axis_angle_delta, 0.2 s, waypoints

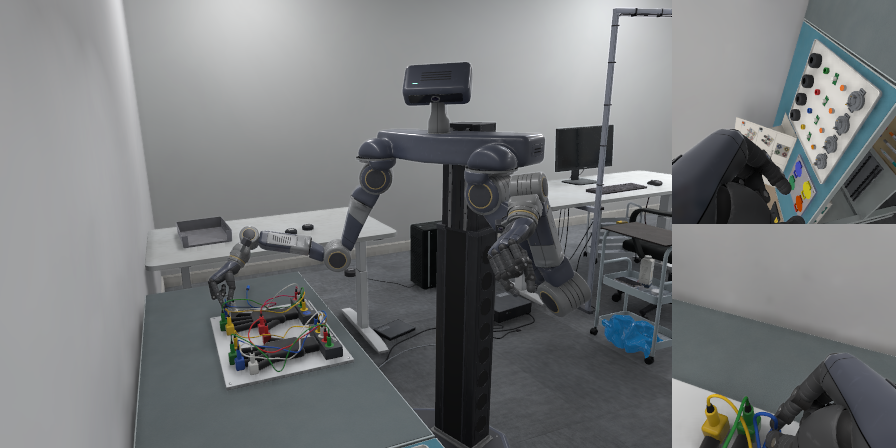R 548 -418 839, 18 48 -86, 94 -34 1, 0, tips 15 37 124, 18 52 126, 6 43 69, -9 40 62, -21 40 55. L 319 449 1075, 20 61 -77, -95 31 0, 11, tips 15 -28 124, 15 -66 126, 6 -43 74, -10 -40 66, -22 -39 60. Base. Camera 1158 919 1451, -61 -76 -25, -77 63 -4

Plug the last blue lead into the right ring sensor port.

right position: -0.2 0.1 -1.4; rotation: 0.34 0.74 -0.58 0.5; thumb: 0.2 2.3 -0.9; index: 0.3 -2.3 -1.1; middle: 0.0 0.1 -0.6; ring: -0.1 0.2 -0.5; little: 0.0 0.1 -0.3
left position: 0.1 -0.2 0.0; rotation: -0.26 -0.05 0.96 0.5; gripper: 1.1; thumb: 0.0 -0.1 0.0; index: 0.0 0.0 0.0; middle: 0.0 0.0 0.0; ring: 0.0 0.0 0.0; little: 0.1 0.0 -0.1
base: 0.0 -0.1 0.0
